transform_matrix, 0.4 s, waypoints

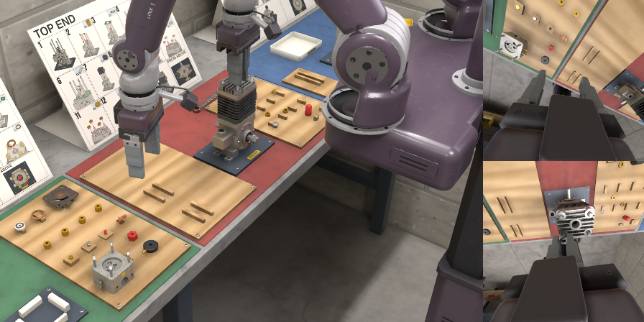R 420 24 1078, 0 0 -100, 9 -100 0, 15. L 422 318 1034, 0 0 -100, 34 -94 0, 68. Base. Camera -291 1036 1771, 46 -66 -59, -82 -58 2
right matrix: 0.996 0.087 0.000 0.420 0.087 -0.996 -0.004 0.024 -0.001 0.004 -1.000 1.078; gripper: 0.015
left matrix: 0.939 0.345 0.003 0.422 0.345 -0.939 0.001 0.318 0.003 0.000 -1.000 1.034; gripper: 0.068
base: 0.000 0.000 0.000

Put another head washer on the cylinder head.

right matrix: 0.996 0.087 0.004 0.421 0.087 -0.996 0.001 0.025 0.004 -0.001 -1.000 1.073; gripper: 0.008
left matrix: 0.939 0.345 0.002 0.422 0.345 -0.939 0.001 0.318 0.003 0.000 -1.000 1.034
